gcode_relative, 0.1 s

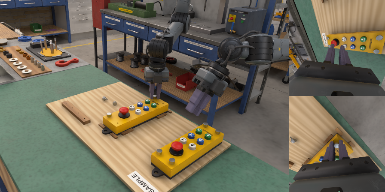R 384 41 73, 1 0 -100, -92 40 -1, 16. L 429 330 173, 53 1 -85, -84 16 -52, 18. Base. Camera 911 820 565, -46 -75 -47, -87 50 5

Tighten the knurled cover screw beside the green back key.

T1 G91 G1 X0.0 Y0.0 Z0.0 A-0.1 B0.0 C-12.7 S0.0
